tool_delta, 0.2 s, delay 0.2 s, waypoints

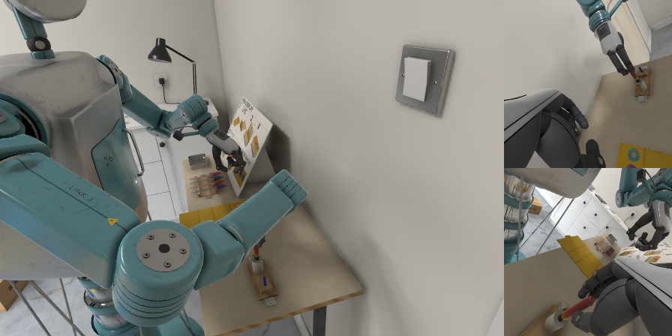R -34 498 562, -3 100 5, -46 -6 88, 20, tips 15 29 124, 24 64 125, 6 63 125. L -98 431 778, 6 100 -4, -88 7 47, 11, tips 17 -28 106, 17 -66 108, 6 -44 74. Base. Camera 1353, -4 47 88, 100 8 0

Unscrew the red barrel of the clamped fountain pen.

R502500500499496550501t500500500i500500500m500500500 L500499499500500500501t500501500i499500500m500500501 B500500500
